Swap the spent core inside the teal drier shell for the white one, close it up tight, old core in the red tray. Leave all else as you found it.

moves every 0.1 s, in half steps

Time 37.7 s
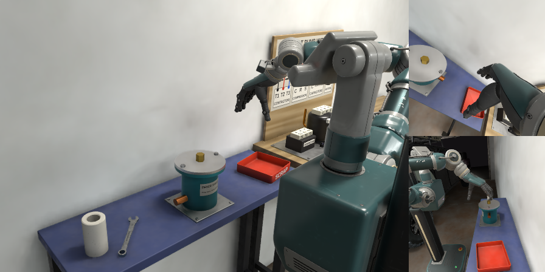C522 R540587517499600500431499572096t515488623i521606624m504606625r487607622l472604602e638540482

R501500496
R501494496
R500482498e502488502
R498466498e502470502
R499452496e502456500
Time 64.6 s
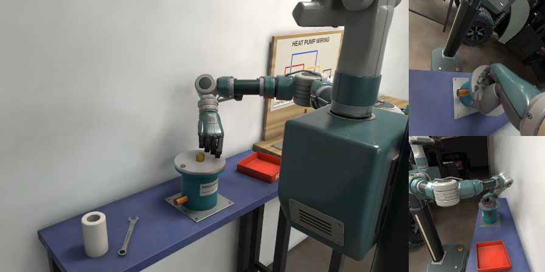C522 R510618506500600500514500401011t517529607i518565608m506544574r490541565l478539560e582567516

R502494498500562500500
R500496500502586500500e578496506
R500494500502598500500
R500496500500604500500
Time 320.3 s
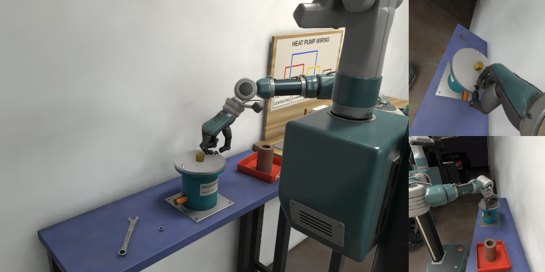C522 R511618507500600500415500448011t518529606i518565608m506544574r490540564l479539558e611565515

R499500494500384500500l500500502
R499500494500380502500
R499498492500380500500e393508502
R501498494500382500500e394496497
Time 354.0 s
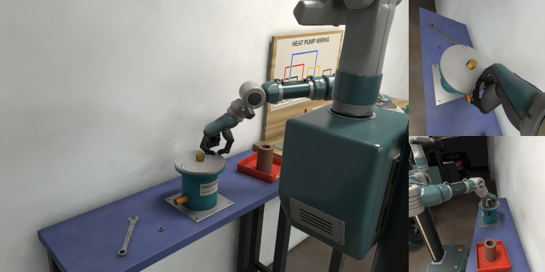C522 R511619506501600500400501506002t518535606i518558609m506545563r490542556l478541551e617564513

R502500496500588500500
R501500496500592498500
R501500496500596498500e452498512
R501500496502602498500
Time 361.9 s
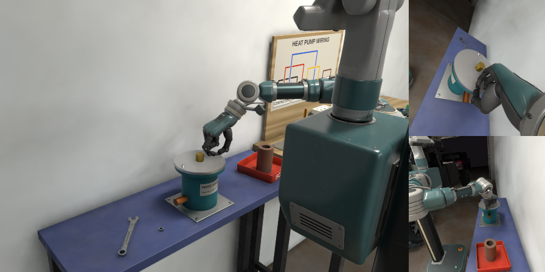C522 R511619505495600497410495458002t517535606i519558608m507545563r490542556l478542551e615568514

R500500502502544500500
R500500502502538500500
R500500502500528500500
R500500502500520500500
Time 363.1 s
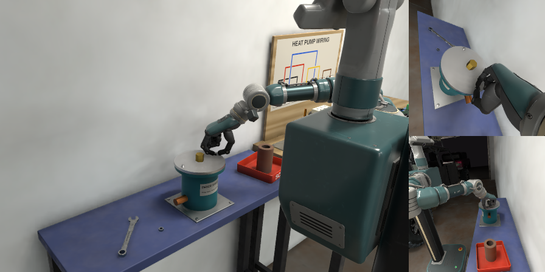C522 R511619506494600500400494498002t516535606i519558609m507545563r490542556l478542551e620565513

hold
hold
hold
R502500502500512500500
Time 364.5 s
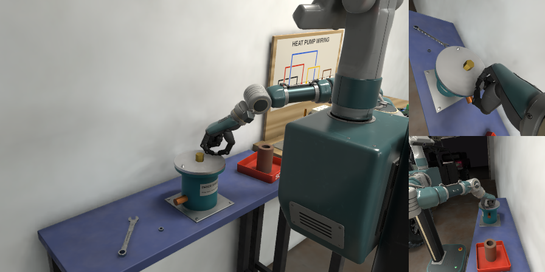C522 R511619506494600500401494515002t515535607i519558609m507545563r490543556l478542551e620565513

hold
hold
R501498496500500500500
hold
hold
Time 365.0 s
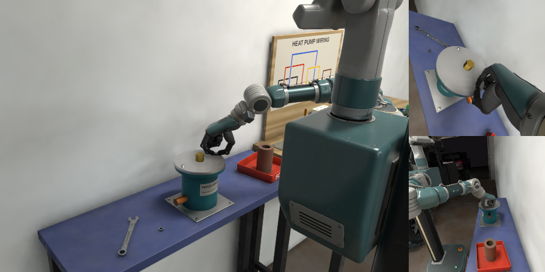C522 R511619505494600500401494515002t515535607i519558609m507545563r490543556l478542551e620565513

hold
R501498496500500500500
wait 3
Rt507520489i504481487
R500498500502502500500t503508496i501492496
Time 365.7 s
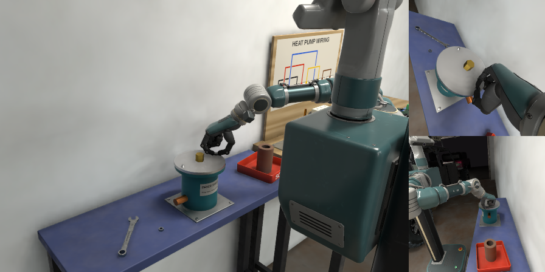C522 R511619505494600500401494514002t515535607i518558609m507545563r490543556l478542551e620565513

R501498504502504498500t500499500i500501500
R501500506
Rt500498500i500502500
R502500500500502500500t500497500i500503500
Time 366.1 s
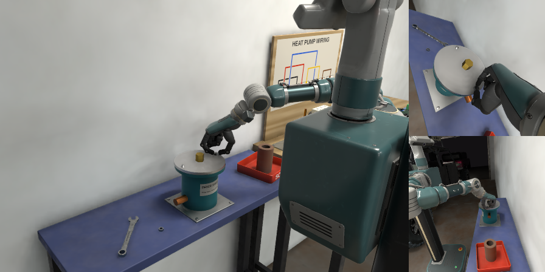C522 R511619507494600501401494516005t515533607i518560609m507545563r490543556l478542551e620565513

Rt500495500i499506500m500500501r500500501l500500501
R501498496t501496500i499506499m500499505r500499502l501498503
Rt502498500i500503499m500498507r500498506l501497504
Ri500500499m500499507r500499504l500499504
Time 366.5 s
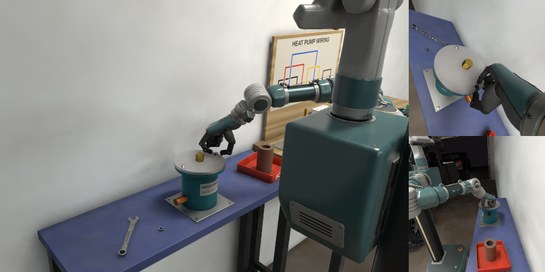C522 R511619507494600501402494517011t516529607i518566608m507543569r490541560l479540555e620565512

Rm500500506l500500503
Rr500500502l500500503
hold
Rm500500501r500500502
R499494496r500500502l501500501
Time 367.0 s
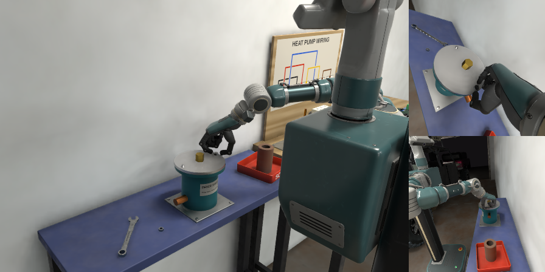C522 R511619507494600501402494517011t517529607i518565608m507543574r490541563l478540558e620565513

R499476496
R495456493r500500502l500500501
R479448473500506500500r500499501
R458452448500512500500r500499501
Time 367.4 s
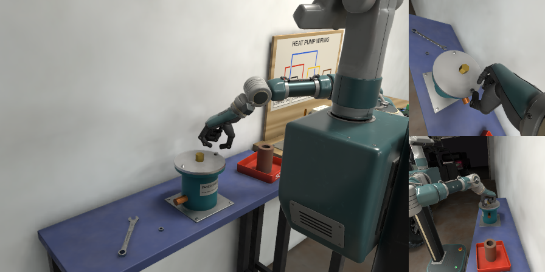C522 R510612505494600501402494518011t517529607i518565608m507543574r490541565l478540559e619563513

R439474424500516500500
R427494412500518500500e397480517
R423508406500520498500
R424510404500522498500
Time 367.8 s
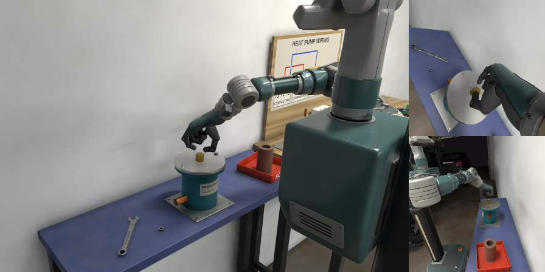C522 R497609489495600501405495530011t517529607i518565608m507543574r490540566l478540559e599559516

R424510404500522500500
R423510406500522500500e361494482
R425514406500522500500e361496470
R427522406500522500500e360502456
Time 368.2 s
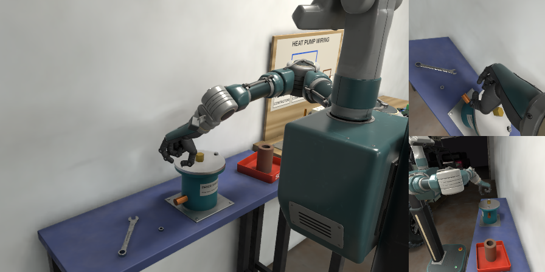C522 R482612470496600502410495544011t517529607i518565608m507543574r490540566l478540559e570558513

R439548422500518500500
R457578442502512500500
R480604469500508500500
R494614487
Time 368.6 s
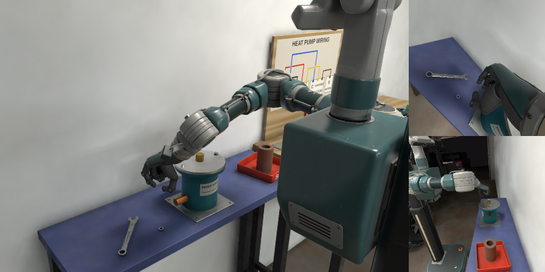C522 R472625458496600502415495553011t517529607i518565608m507543574r490540566l478540559e552566505

R501616496500500500500e491564493
R502612496e493558491
R502592496e495548491
R502568496
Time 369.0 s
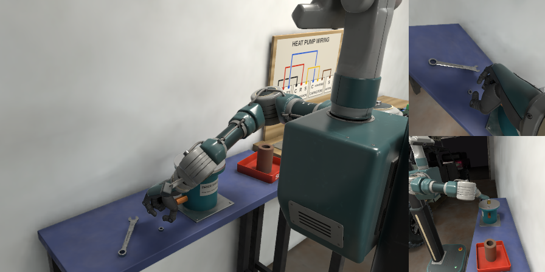C522 R472647458496600502415496553011t517529607i518565608m507543574r490540566l478540559e550579503

R500534498
R502514498
hold
hold
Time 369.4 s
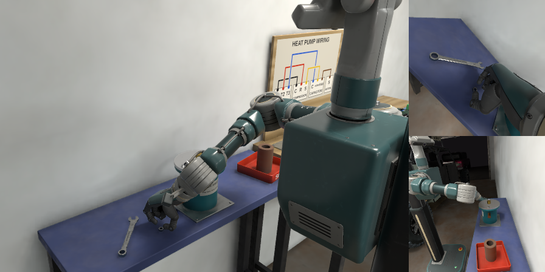C522 R472652458496600502415495553011t517529607i518565608m507543574r490540566l478540559e550582503

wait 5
R500500500
hold
hold
hold
R500500498
R500504500502498500500
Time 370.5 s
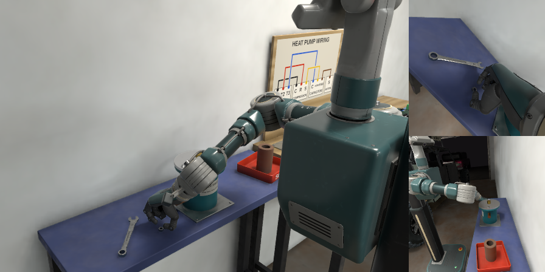C522 R472652458496600502415495553011t517529607i518565608m507543574r490540566l478540559e551582503

R500508502502496500500
R500512502
R500512500
R501512496
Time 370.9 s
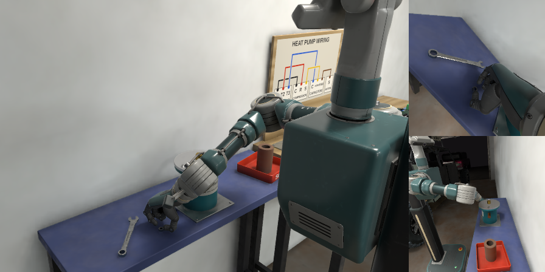C522 R472654459496600503414495551011t517529607i518565608m507543574r490540566l478540559e551583503

R501510496
R501510496
R500512498
R500512498
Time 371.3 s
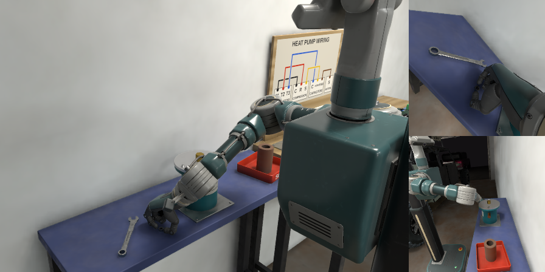C522 R472656459495600503414495551011t517529606i518565608m507543574r490540566l478540559e551584503

R500500498
Rt501500501
hold
hold
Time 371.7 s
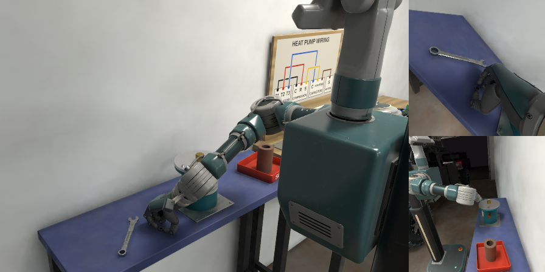C522 R472656459496600503414495551010t517529606i518565608m507543574r490540566l478540559e551584503

R500500498
hold
Rt500502500i500498500
Rt500505500i500495500
hold
Ri500495500
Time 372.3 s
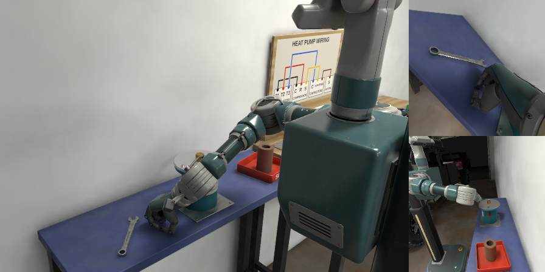C522 R472656459496600503414495551004t517533606i518561608m507543574r490540566l478540559e551584503

Ri500495500
Ri500497500
Rt500499499i500499499
R500500498t501502498i501497498m500500498r500501498l501500498
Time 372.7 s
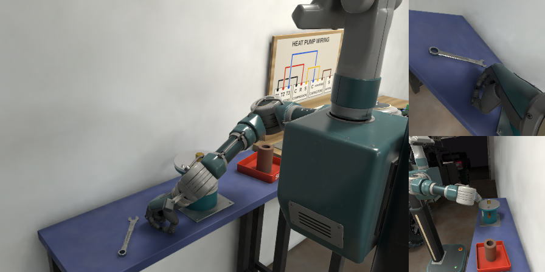C522 R472656459495600503414495551003t517533606i518558608m507543574r490540566l478540559e551584503

Rt501504497i501496497m500500497r500500497
Rm500500497l501500497
Rt500505498i501494498m500500497r500500497
Rm500500497r500500497l500500498
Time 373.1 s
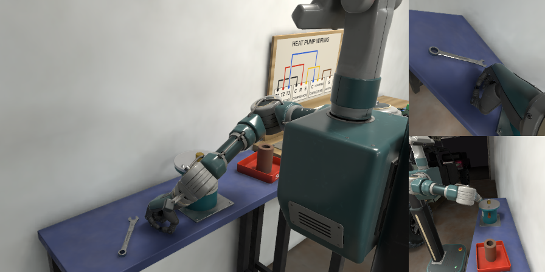C522 R472656459495600503414495551002t518534606i519558608m507543570r491540562l479540556e551584503

Rt500505498m500500497r500500497l500500498
Ri501494497m500500497r500500497l500500498
hold
Rm500500497r499501497l500501498
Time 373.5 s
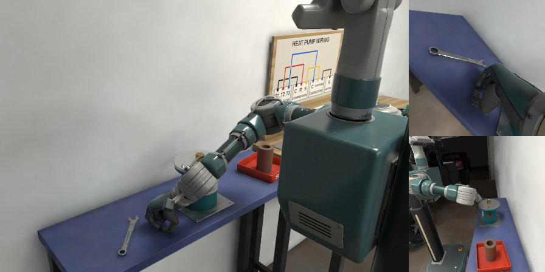C522 R472656459495600503414495551002t518534606i519558608m507543566r491540559l479540554e551584503

hold
hold
R501498496m500501498r500501499l500501498
R501494496
hold
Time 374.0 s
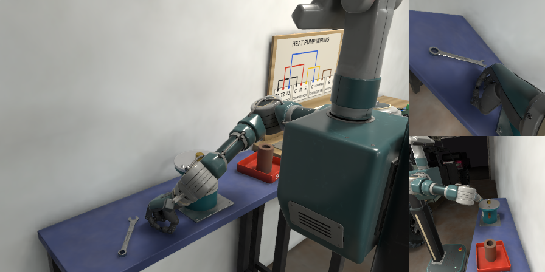C522 R472656459496600503414495551002t518534606i519558608m507544563r490541557l478541551e551584503

R498494498m500501500r500502499
hold
hold
hold
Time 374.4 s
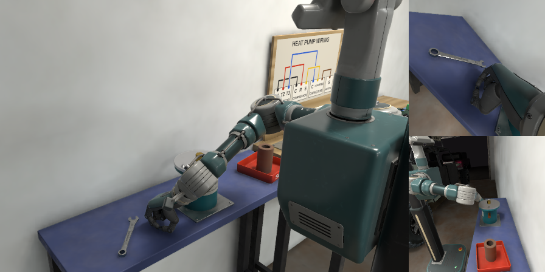C522 R472655459496600503414495551003t518534606i519558608m507545563r490543556l478542551e551584503

R500476498
R500448498
R498414500e503446510
R498396498e503432510
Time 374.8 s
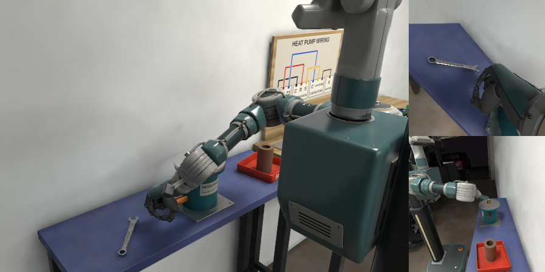C522 R472643459495600503414494551003t518534606i519558608m507545563r490543556l478542551e551579504

R498380500500498500500e509428511
R500380500500492500500
R503392506500480500500
R505408509500468500500e542444517
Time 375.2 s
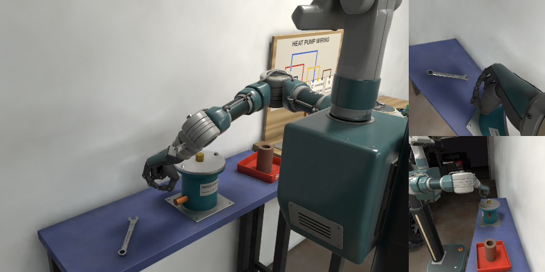C522 R473621460495600503410494543003t518534606i519558608m507545563r490543556l478542551e555565507

R508440513500462500500e554462523
R508468513500460500500e548480518
R508490513498458500500
R506494513498458500500
